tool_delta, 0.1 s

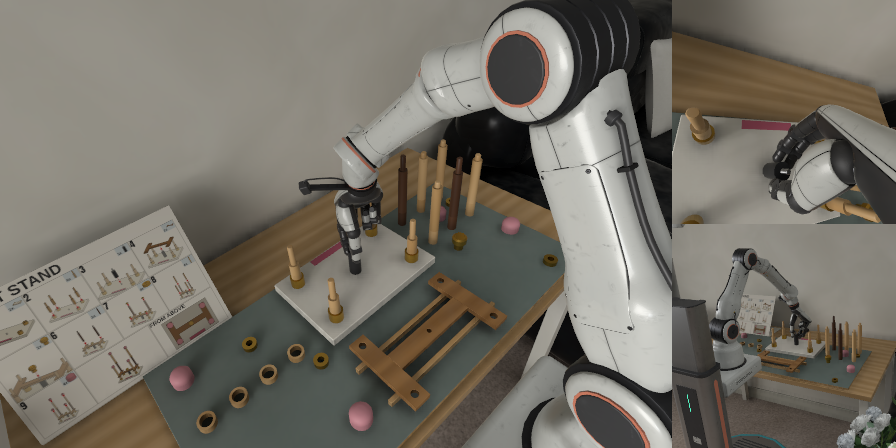R -20 676 694, 4 95 -32, -14 33 93, 25, tips 20 43 177, 34 88 178, 9 90 178, -14 60 80, -31 60 72. Base. Camera 781, -6 65 76, 100 9 0

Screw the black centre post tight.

R500499501500510533485t502516496i499493498m500492497r500500500l501500500 B500500500
